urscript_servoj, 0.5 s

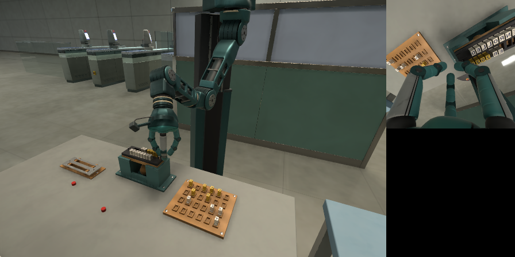R joints 56 36 89 25 -93 146, 407 -401 139, -1 -1 -100, -97 24 1, 19, tips 0 -18 153, 15 9 152, -16 9 153. Torso joints 723. Base. Camera 938 -493 486, -85 30 -43, 33 94 2
servoj([0.9704, 0.6222, 1.5552, 0.4299, -1.6152, 2.5533])
rq_move(222)
set_thumb([0.000, -0.018, 0.153])
set_index([0.015, 0.009, 0.152])
set_middle([-0.016, 0.009, 0.153])
set_torso([0.723])
set_base([0.000, 0.000, 0.0000])

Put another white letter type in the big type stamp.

servoj([0.7249, 0.6319, 1.4418, 0.2754, -1.4467, 2.7004])
rq_move(223)
set_thumb([0.000, -0.017, 0.152])
set_base([0.000, 0.000, 0.0001])
